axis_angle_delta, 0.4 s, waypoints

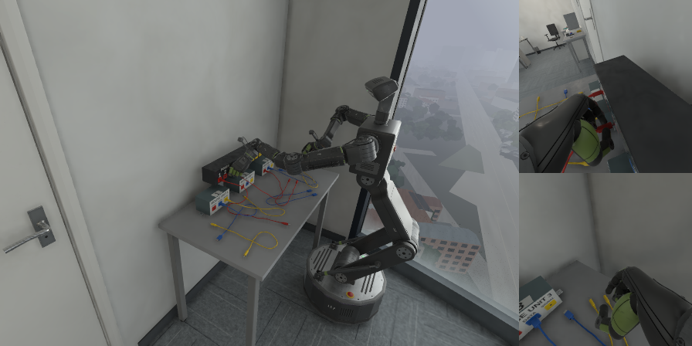R 480 -192 897, 60 22 -77, 34 -94 0, 11, tips 17 29 106, 18 65 108, 7 44 74, -10 40 66, -22 39 60. L 685 330 887, 41 0 -91, 1 -100 0, 0, tips 18 -35 106, 19 -56 108, 7 -45 64, -10 -43 57, -22 -41 51. Base. Camera -102 1433 1609, 43 -78 -46, -86 -51 5

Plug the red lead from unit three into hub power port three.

right position: 0.0 0.0 0.0; gripper: 1.0; thumb: 0.0 0.0 0.0; index: 0.0 0.0 0.0; middle: 0.0 0.0 0.0; ring: 0.0 0.0 0.0; little: 0.0 0.0 -0.1
left position: 0.8 -0.2 0.2; rotation: 0.21 -0.35 0.92 0.9; gripper: 0.0; thumb: 0.4 -2.5 -1.6; index: 0.5 2.2 -1.7; middle: -0.1 0.0 -0.1; ring: -0.1 0.0 0.0; little: 0.1 0.0 0.1
base: 0.0 0.0 0.0
